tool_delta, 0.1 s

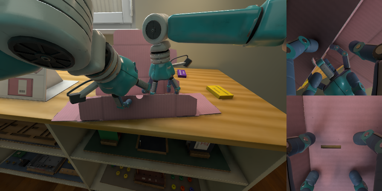R 75 204 343, 16 99 2, -64 12 -76, 69, tips 0 -41 123, 41 0 123, 0 41 123, -42 0 123. L -32 137 268, 25 68 70, -94 0 33, 56, tips 0 35 123, 37 0 122, 0 -35 123, -35 0 123. Base. Head 0 31. Camera 224, 0 51 86, 100 0 0

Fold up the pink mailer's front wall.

R503502515501503500502t500500500i501500500m500501502r503500501 L493510521500500500499t500500500i488500499m500500500r500500500 B500500500 E501500
